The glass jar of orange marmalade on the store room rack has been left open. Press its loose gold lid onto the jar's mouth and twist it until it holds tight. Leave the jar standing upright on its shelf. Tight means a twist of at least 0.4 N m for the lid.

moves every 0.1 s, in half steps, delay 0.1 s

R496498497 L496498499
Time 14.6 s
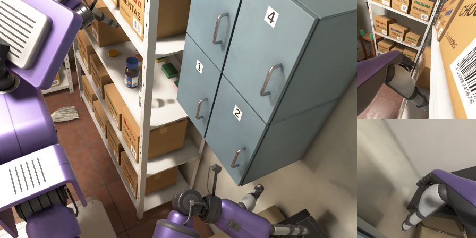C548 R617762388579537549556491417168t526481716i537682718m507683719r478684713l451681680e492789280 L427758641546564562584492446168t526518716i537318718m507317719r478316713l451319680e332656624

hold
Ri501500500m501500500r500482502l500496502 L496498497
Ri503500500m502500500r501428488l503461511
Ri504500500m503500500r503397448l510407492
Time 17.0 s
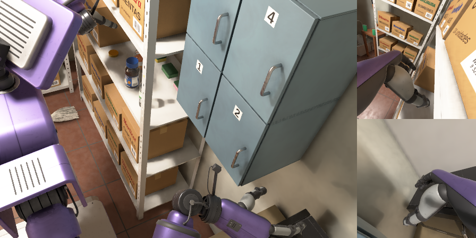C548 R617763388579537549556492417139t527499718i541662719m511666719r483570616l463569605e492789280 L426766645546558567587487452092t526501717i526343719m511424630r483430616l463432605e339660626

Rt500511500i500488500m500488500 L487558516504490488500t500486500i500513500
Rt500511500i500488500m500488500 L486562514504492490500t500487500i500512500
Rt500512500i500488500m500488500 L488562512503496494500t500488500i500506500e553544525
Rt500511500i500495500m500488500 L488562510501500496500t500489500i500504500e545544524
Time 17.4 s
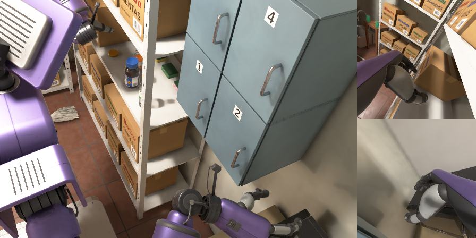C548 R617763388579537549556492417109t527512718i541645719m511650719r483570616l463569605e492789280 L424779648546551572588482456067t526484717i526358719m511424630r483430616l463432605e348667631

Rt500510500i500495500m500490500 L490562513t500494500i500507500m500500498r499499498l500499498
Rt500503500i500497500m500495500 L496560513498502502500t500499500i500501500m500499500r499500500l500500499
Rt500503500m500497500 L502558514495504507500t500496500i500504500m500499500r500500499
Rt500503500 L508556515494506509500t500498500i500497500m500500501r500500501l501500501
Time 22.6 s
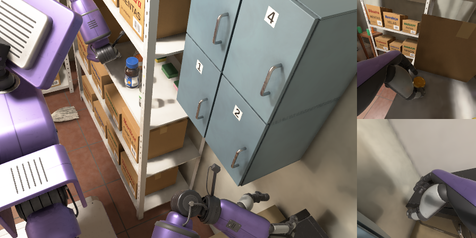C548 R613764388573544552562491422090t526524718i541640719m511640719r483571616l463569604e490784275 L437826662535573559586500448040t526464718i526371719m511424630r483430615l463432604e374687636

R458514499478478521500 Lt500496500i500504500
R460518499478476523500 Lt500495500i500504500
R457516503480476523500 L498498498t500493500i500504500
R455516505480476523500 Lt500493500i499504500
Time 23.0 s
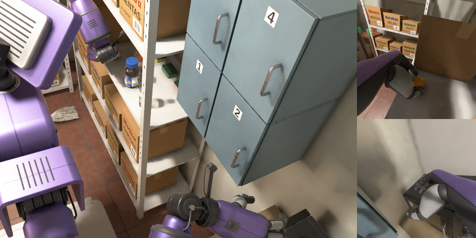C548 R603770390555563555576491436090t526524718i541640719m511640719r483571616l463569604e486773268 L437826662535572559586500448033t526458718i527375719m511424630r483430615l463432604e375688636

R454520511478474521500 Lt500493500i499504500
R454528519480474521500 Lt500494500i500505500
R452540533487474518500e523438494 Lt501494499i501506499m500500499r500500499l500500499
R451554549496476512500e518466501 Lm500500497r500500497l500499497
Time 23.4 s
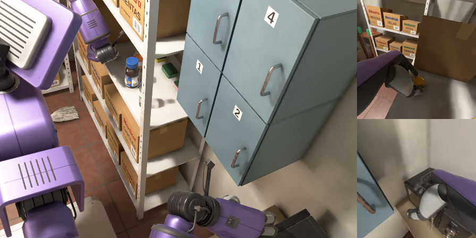C548 R592777395533577554588496453090t526524718i541640719m511640719r483571616l463569604e487766266 L437826662536572559585500448027t526453718i527376720m511424630r483430615l463432604e375687636

R455566562508480503500e507510507 Lt500494499i500508499m500500496r500499496
R464572571519488497500e501550518 Lt499495499i500506499m500500496r500499496l501499497
R472572574528494492500e492568523
R478568573530498489500e485586530 L498500500m500500498e512520504
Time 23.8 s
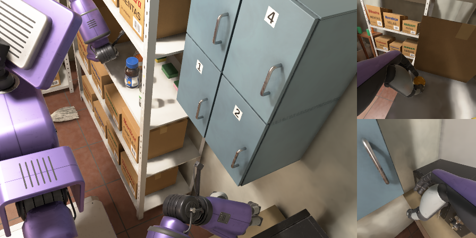C548 R585792411527571565592500461090t526524718i541640719m511640719r483571616l463569604e484775267 L437825662536572559585500448022t527450717i527380719m511424625r483429611l463431600e374687636

R481562568533498487500e474616544 Le509526510
R479560567532498489500e462636557 L496500501t500496499l500500499
R479560565530500489500e457634564 L496498499t500496499i500503499r499500499
R471558566530498489500e451620563 Lt500495499i500504499m500500499r499500498l500500499
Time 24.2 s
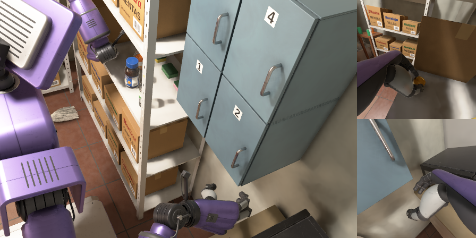C548 R582804427532554578593499463090t526524718i541640719m511640719r483571616l463569604e474799275 L437825662536572559585500448018t527448717i527383718m511424624r483429610l463431600e372689637

R454560571532492491500e435614560 L498498500t500496499i500504499m500500498l501500499
R434556568530486493500e419608560 L496496501t500496499i500504500r500499498l501500498
R496498497500500500500 L498498498t500496499i500504500m500500498r500499498
Lt499495499i500504499m500499498r500499498
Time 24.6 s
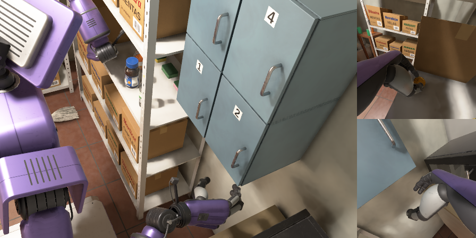C548 R577808435532544584594499465090t526524718i541640719m511640719r483571616l463569605e465809279 L437825663536572559585500448013t528444716i528386718m511424622r483429608l463430598e372689637

Li500505499r500499498l500500499
R507506505498498500500 L498498498t500494499i501506499m500499498l500499498
Li501507499r500499498
R500500498 Lt500493498i501507498m500500498
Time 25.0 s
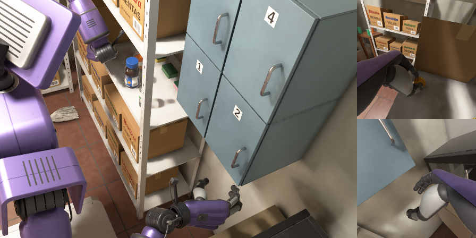C548 R578809435531544584594498466090t526524718i541640719m511640719r483571616l463569605e466809279 L437825662536572559585500448013t528443716i528386718m511423619r483428606l462430596e372689637

Re525494506 Lt500492498i500508498r500499498l501500499
Re534484502 Lt500491498i501509498m500500498l501500499
R499496496e517514521 Lt500490497i501511497
Re510522526 Lr499500499l501500499
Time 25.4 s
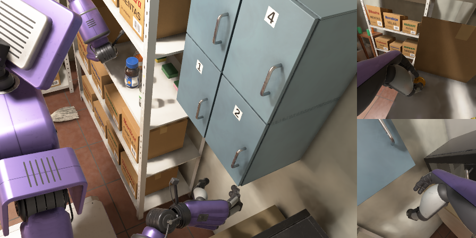C548 R578809434532544584594499465090t526524718i541640719m511640719r483571616l463569605e466808278 L437825662536572559585500448012t527443716i528386718m511423617r483427604l462429595e372689637

R496500501e536486504 Lt501489497i501512497m500500499r499499498l501499499
Re554458491 Lt501487497i501513497m500500498l500499498
Re557448489 Lt501486496i502513496r500499498
Re555446489 Lt501486496i502515496
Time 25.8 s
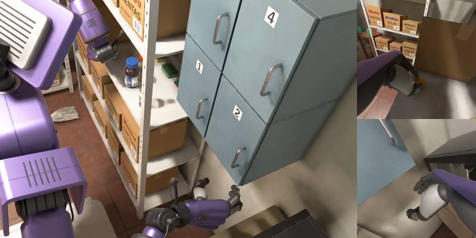C548 R578809435532544584594499465090t526524718i541640719m511640719r483571616l463569605e471801275 L437825662536572559585500448012t527443716i527386718m512423615r482427603l462428593e372689637

Re556446493 Lt501487496i502513496m500499498r500499498l501500498
Re555448497 Lt500490497i501510497m500499496r500498497l501499497
Re553450499 Lt500494498i500506498m500499496r499499496l500499497
Re549452500 Lt501491498i501509498m500499497r499499497l500499498
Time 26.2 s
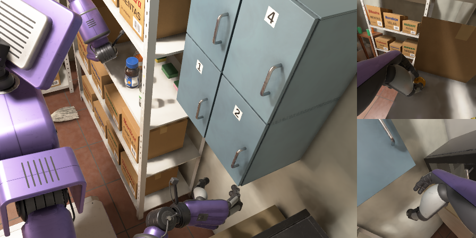C548 R578810435532544584594499465090t526524718i541640719m511640719r483571616l463569605e479788271 L437825662536572559585500448013t527443716i527386718m512422612r483425599l462427590e372689637

Re548454504 Lt501488497i502512497
Re544458503 Lt501485496i502515496
Re541464509 Lt501482494i502517495m500500499
Re537470510 Lt501479493i502520494
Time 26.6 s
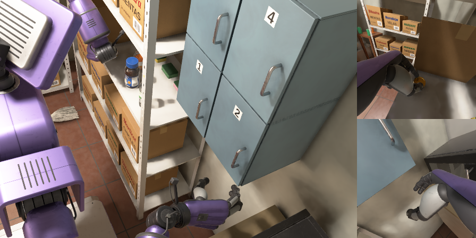C548 R578809435532544584594499465090t526524718i541640719m511640719r483571616l463569605e486776269 L437825662536572559585500448013t527443716i527386718m512421610r482425598l461427589e372689637

Re535476512 Lt502478493i503522494r500499499
Re533480511
Re528484513
hold
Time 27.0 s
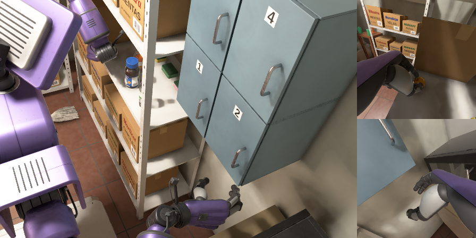C548 R578809435532544584594499465090t526524718i541640719m511640719r483571616l463569605e491767268 L437825662536572559585500448013t527443716i528386719m512421609r482425598l461427589e372689637

Lt501482495i502518495l501500499
Lt500489497i501511497m500499499r500499498l501499499
Lt501488496i502512496r500499499
Lt501485495i502515495l501500500
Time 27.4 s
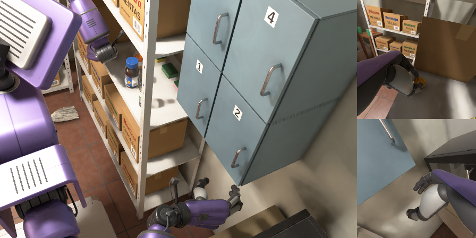C548 R578809435531544584594499466090t526524718i541640719m511640719r483571616l463569605e492765268 L437825662536572559585500448014t527443716i527386718m512420609r483424597l461426588e372689637

Lt501482494i502518494m500501501
R492496499500496500500 Lt502478493i503521494
R472492512502488498500 L498498500
R451486526504478499500e506496503 L498496500
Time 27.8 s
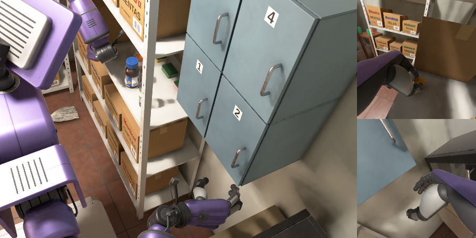C548 R575809437528544586595499470090t526524718i541640719m511640719r483571616l463569605e492763268 L437825662536572559585500448013t527443716i528386718m512421610r483424597l461426588e372689637

R435480538506470501500e506490501 L496494499
R428476545508466501500e508490501 L496490499t502478493
R422476546508464501500 L498484500
R418478545508462499500 L498476498500502500500
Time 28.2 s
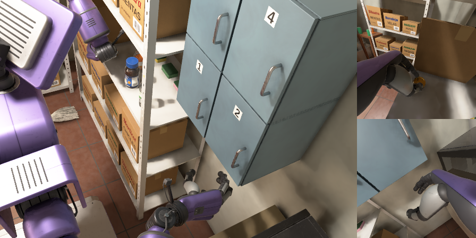C548 R560804448506539592600500493090t526524718i541640719m511640719r483571616l463569605e492756266 L437823662536572559585500448013t526443716i528386718m512421610r483424597l461426588e371688637

R414478545508462501500 L501464494500506500500
R412482544508464501500 L506458491500512500500
R408482544506464501500 L510462487500520500500
R406486543506466501500 L517470484500526500500
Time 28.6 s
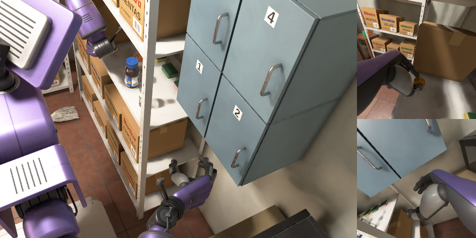C548 R540801459480535592598500521090t526524718i541640719m511640719r483571616l463569605e493758267 L439815660541573555580500440013t525443716i528386718m512421610r483424597l461426588e364682636

R406488541504468501500 L519474483502530500500
R406492539504470501500 L519472481502532500500
R405492537504470501500e539526537 L520470479500534498500
R403494537502472500500e542526541 L520470479500534498500
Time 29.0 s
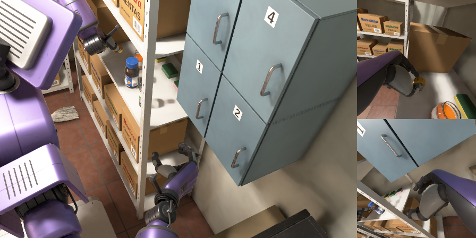C548 R519799469459532586590500543090t526524718i541640719m511640719r483571616l463569605e497762271 L445810655554573543562500422013t525443716i528386718m512421610r483424597l461426588e354677636

R407494537502474500500e549518547 L517472481500532500500
R413494536500474500500e555510549 L519474481500530500500
R416498533500474500500e558504554 L519474481500528498500
R411498534500474500500e563502559 L517474481500528498500
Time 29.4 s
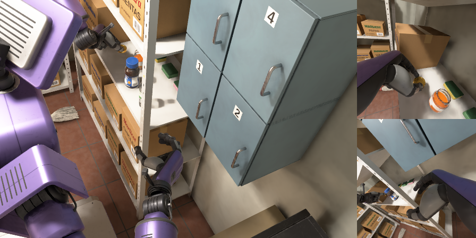C548 R500798476443530576580500560090t526524718i541640719m511640719r483571616l463569605e505766279 L451804649563573528541500409013t525443716i528386718m512421610r483424597l461426588e340674635

R409496538500474500500e568502568 L515474482500528498500
R402496543500472500500e570508578 L513474482500528500500
R397494548500470500500e573514589 L513474482500526500500
R393494549500470500500e577510600 L513476484500524498500
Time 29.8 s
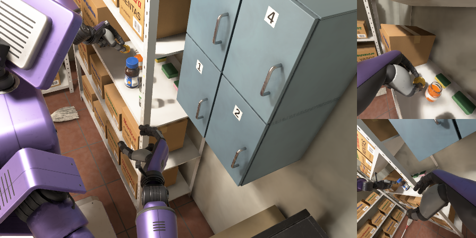C548 R479798485428528564566500575090t526524718i541640719m511640719r483571616l463569605e516768291 L455799644567573514521500402013t525443716i528386718m512421610r483424597l461426588e326673633

R393494549500470498500e574512607 L510480486500522498500
R396494552498472498500e563524610 L506484489500518498500
R398494556497476495500e554536616 L504486490502512500500e504502503
R403494561495480491500e547544623 L499490494e517502505
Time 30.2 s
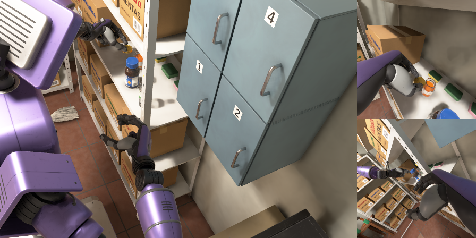C548 R457797495416528547549500587090t526524718i541640719m511640719r483571616l463569605e528774312 L458796641569572505506500400013t525443716i528386718m512421610r483424597l461426588e317673632

R408492566496484489500e538550628 L496496497500500500500e529500507
R417490574494488487500 Le533498507
R426488581495494483500e520550639
R433488588493500481500e526522648
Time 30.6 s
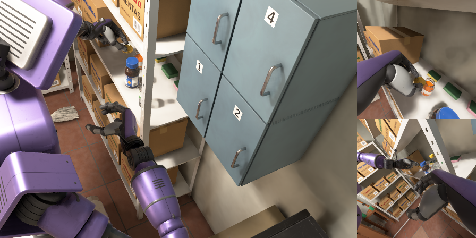C548 R440797510414537536539501592090t526524718i541640719m511640719r483571616l463569605e534785340 L458796640569572505506500400013t525443716i528386718m512421610r483424597l461426588e318672632

R438488595493506479500e529494659
R441492598495508481500e513502658
R443494598495510483500e494520651
R445498598496510487500e479528642
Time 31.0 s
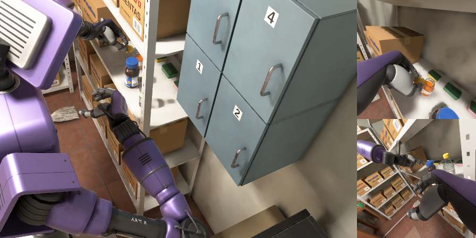C548 R429797531421550536542501591090t526524718i541640719m511640719r483571616l463569605e537787374 L458796641569572505506500400013t525443716i528386718m512421610r483424597l461426588e318673632

R446496597500510490500e469526629
R451500587499510492500
R457500576501510494500
R466502561501508496500e473516567
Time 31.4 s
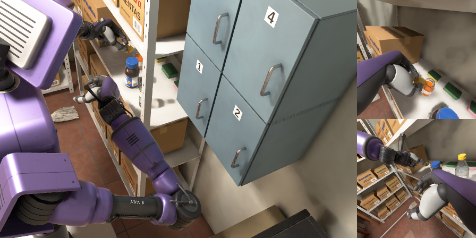C548 R420797550426555538546501589090t526524718i541640719m511640719r483571616l463569605e530791400 L458796641569572505506500400013t525443716i528386718m512421610r483424597l461426588e318672632

R474500544503508496500e488494547
R486498522
R493498505
hold
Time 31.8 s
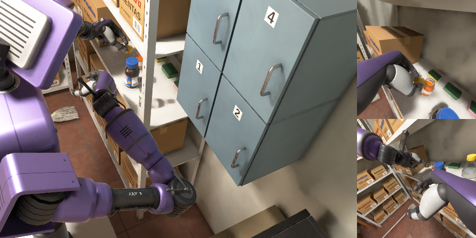C548 R417798557428556540549500587090t526524718i541640719m511640719r483571616l463569605e528791408 L458796641569572504506500400013t525443716i528386718m512421610r483424597l461426588e318673632

hold
hold
hold
R496500501 L496496501
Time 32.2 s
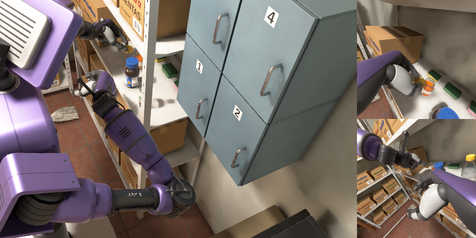C548 R417797557428556541549499587090t526524718i541640719m511640719r483571616l463569605e528792408 L458796640569572504506500400013t525443716i528386718m512421610r483424597l461426588e317673632

hold
hold
R496500499 L496498501
hold
